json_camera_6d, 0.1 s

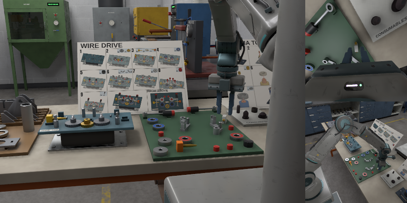R 243 31 1029, 0 97 26, 93 9 -36, 26. Base. Camera 358, -1 -96 -27
{"arm": {"position": [0.243, 0.031, 1.029], "rotation": [0.375, -0.243, 0.895, 0.927, 0.094, -0.363], "gripper": 0.026}, "base": [0.000, 0.000, 0.000]}

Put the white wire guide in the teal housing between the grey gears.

{"arm": {"position": [0.243, 0.044, 1.033], "rotation": [0.375, -0.243, 0.895, 0.927, 0.094, -0.363], "gripper": 0.026}, "base": [0.000, 0.000, 0.000]}
